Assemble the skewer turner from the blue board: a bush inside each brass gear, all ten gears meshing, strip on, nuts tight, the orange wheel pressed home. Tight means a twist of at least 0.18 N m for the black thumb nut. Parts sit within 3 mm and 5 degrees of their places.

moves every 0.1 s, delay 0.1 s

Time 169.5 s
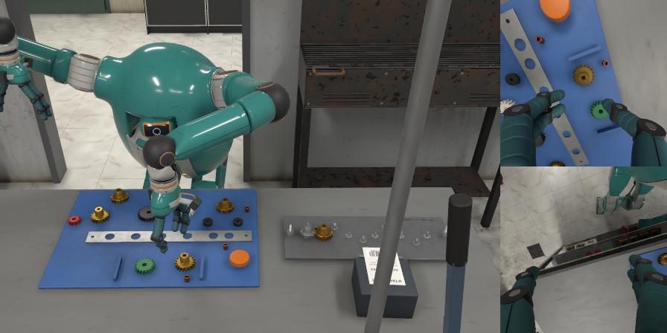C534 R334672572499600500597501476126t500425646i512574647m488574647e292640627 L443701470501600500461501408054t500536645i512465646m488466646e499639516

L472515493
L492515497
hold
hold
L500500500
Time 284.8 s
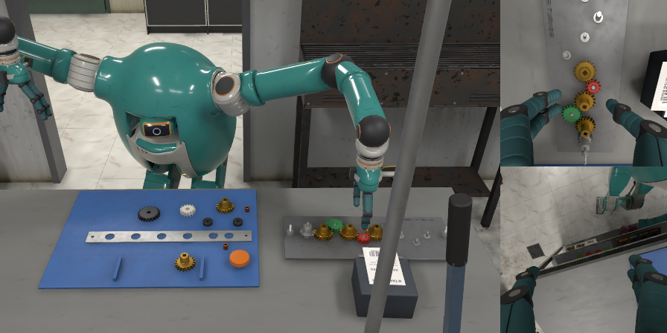C534 R334672572499600500597501476126t500425646i512574647m488574647e292640627 L559700495503600502489502401064t500542645i512460646m488460646e555639570

L433500511501516501500
L434500511500517501500
L433501510500517501500
L432501510500517502500
L433501510500517502500
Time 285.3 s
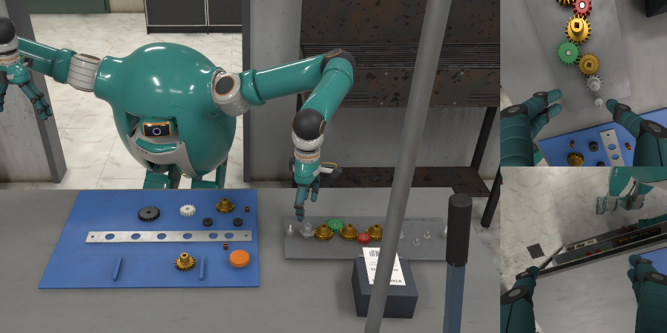C534 R334672572499600500597501476126t500425646i512574647m488574647e292640627 L523700501503600501459502409064t500542645i512460646m488460646e554639568

L434500511501517501500
L433500510501518501500
L434500510500518501500e487519459
L434501510500517501500
L434500510500517501500
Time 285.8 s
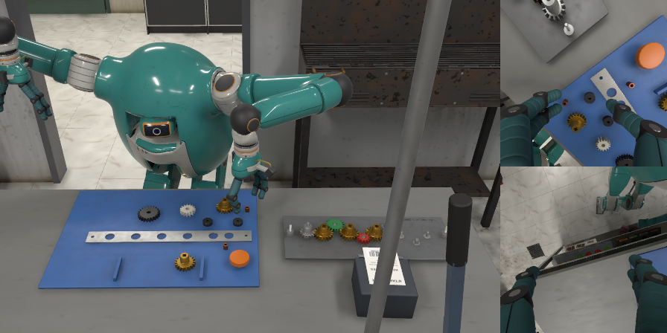C534 R334672572499600500597501476126t500425646i512574647m488574647e292640627 L488700506502600500432501426064t500542645i512460646m488460646e548649548

L435501510501517501500
L435500509500517501500e459515451
L434500510500517501500
L435499510500516501500
L435500509500514501500
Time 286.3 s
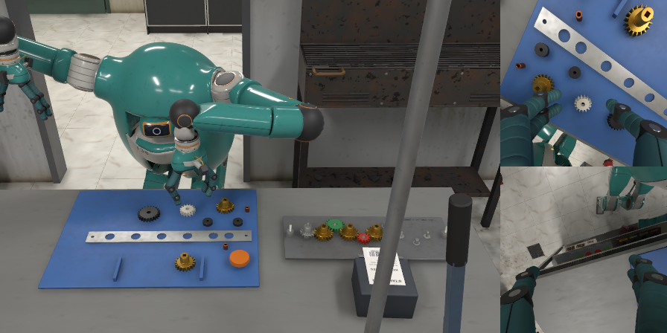C534 R334672572499600500597501476126t500425646i512574647m488574647e292640627 L452700512501600500413501451064t500542645i512460646m488460646e524657522

L438503509500511501500
L442506509500508501500e444503479
L460511506500504501500e463504488
L482516503
L496514501
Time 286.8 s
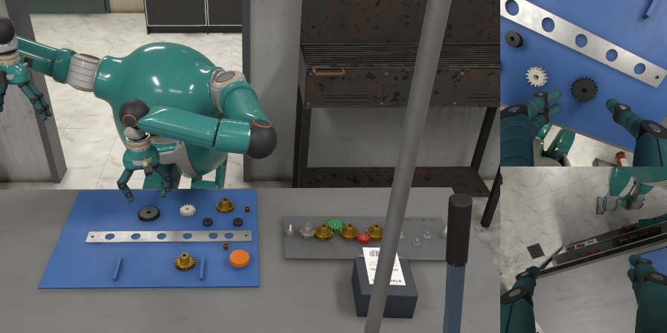C534 R334672572499600501597501476126t500425646i512574647m488574647e292640627 L427705515501600500407501462064t500542645i512460646m488460646e500661512

hold
hold
hold
hold
hold
L500506500
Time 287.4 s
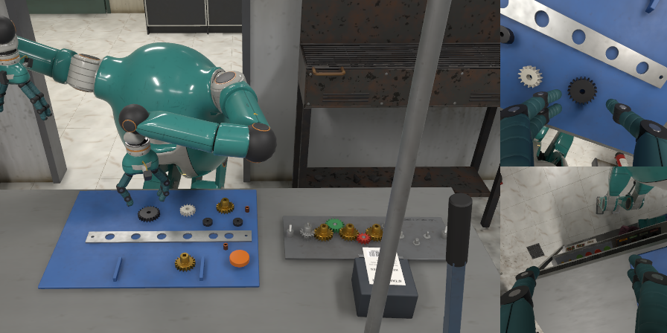C534 R334672572499600500597501476126t500425646i512574647m488574647e292640627 L427706515500600500407500462064t500542645i512460646m488460646e501662512

L500513500
L500518501
L500519501
L500517501
L500515500
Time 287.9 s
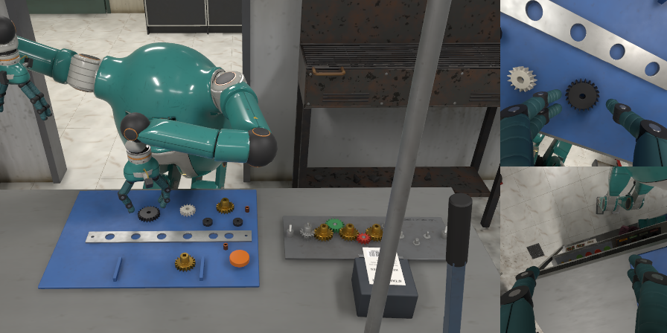C534 R334672572499600500597501476126t500425646i512574647m488574647e292640627 L427714516500600500407500462064t500542645i512460646m488460646e501667512

L500511500
L500507500
hold
L500501500
hold
Lm500499501
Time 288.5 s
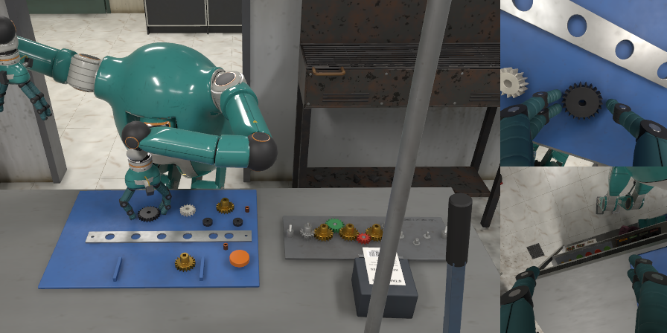C534 R334672572499600500597501476126t500425646i512574647m488574647e292640627 L427718516500600500407500462065t500542645i512459647m488460647e501668512

hold
L500500500i500499501
hold
hold
Lt500495501i500505500m500505500
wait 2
Lt500495500i500505500m500505500
Lt500495500i500505500m500505500
Lt500499500i500505500m500505500
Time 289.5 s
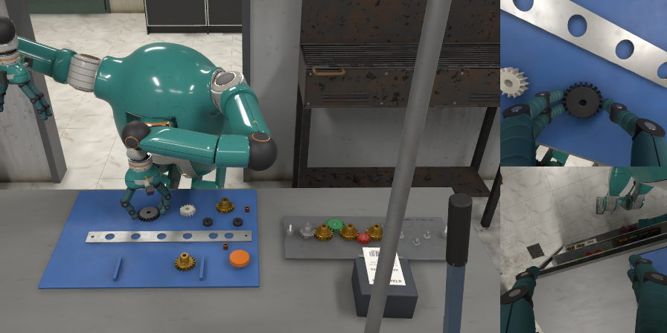C534 R334672572499600500597501476126t500425646i512574647m488574647e292640627 L427718516500600500407500462054t500536646i512464647m488465647e501668512

Lt500497499i500502499m500502499
Lt500493498i500504499m500504499
Lt500489498i500506499m500506499
Li500507499
Li500508499m500507499
Li500509499
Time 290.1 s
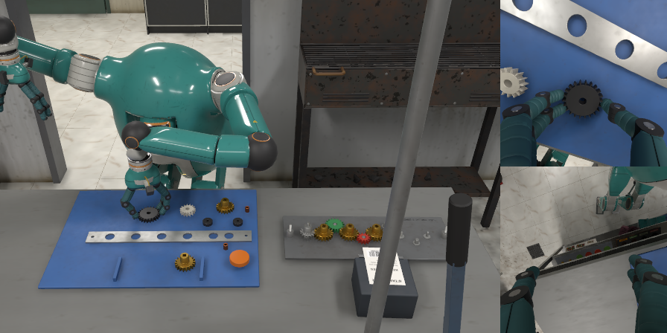C534 R334672572499600500597501476126t500425646i512574647m488574647e292640627 L427718516500600500407500462051t500534645i512464646m488467646e501668512

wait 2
L500491500
L502481500
L509468499500498500500
L520461498500496500500
L539470496500492500500
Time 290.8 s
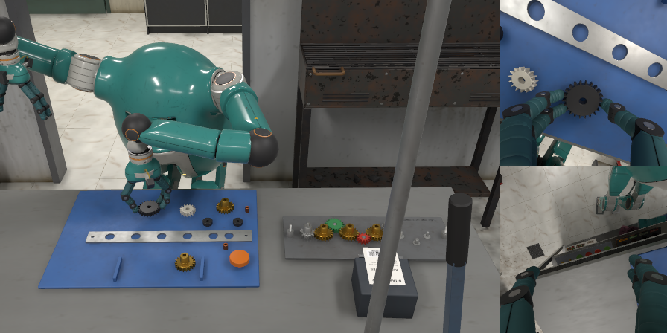C534 R334672572499600500597501476126t500425646i512574647m488574647e292640627 L430708515500600500408500460051t500534645i512464646m488467646e505662513

L556487495500488500500
L565497495501485500500
L566499495501483500500
L565500495500481499500e557482547
L565500495500481499500
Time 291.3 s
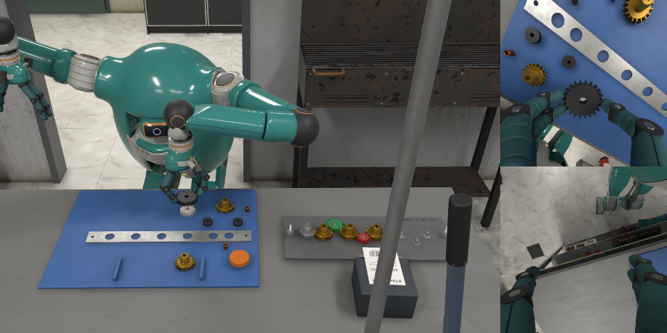C534 R334672572499600500597501476126t500425646i512574647m488574647e292640627 L461702513499600500421499438051t500534645i512464646m488467646e536655532

L565500495501481500500
L564500495501481500500
L564500495500482499500
L564500495500482499500
L565500494500481500500
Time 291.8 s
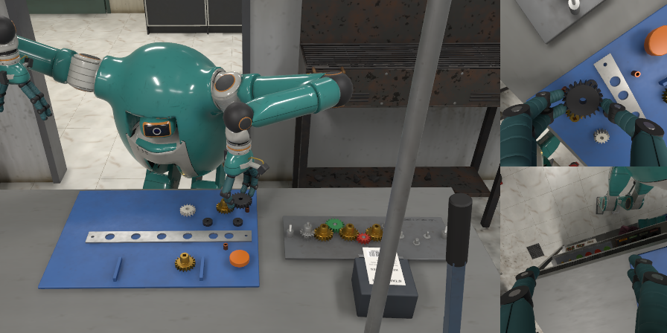C534 R334672572499600500597501476126t500425646i512574647m488574647e292640627 L496702510500600500447500415051t500534645i512464646m488467646e554642562

L566500494500481500500e506481542
L565500494500481499500e503486533
L565499494500481499500e501489526
L566500494500481499500e500491519
L565500494500482499500e500495512
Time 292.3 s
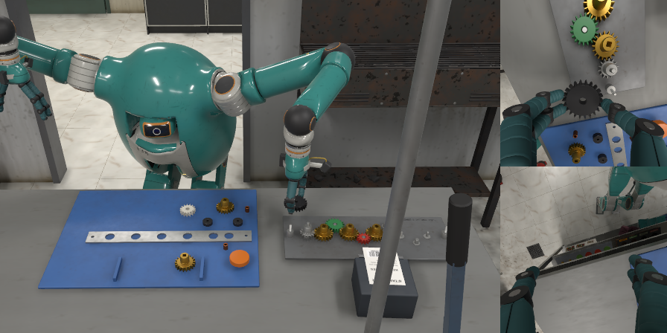C534 R334672572499600500597501476126t500425646i512574647m488574647e292640627 L532702507500600500480500402051t500534645i512464646m488467646e555634579

L565500494499482499500e500498506
L565500494499482499500e500501500
L565500494500484499500e501504493
L563502494500487499500e501507487
L558508495500491499500e501510484
